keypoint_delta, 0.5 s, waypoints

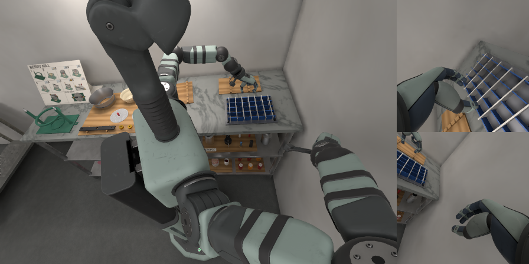R 316 560 293, 11 99 13, 63 -17 75, 14, tips 13 26 105, 20 53 106, 5 52 106, -9 34 55. L 186 716 773, 1 100 1, -100 1 3, 48, tips 12 -9 105, 20 -70 105, 5 -70 105, -8 -34 55. Base. Camera 862, -11 81 58, 99 13 0

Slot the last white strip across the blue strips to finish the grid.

R501500500497502497502500504t499500500i500500500m500499500r500500499 L362500504487501499513501497t500506500i500493500m500494500r500500500 B500500500
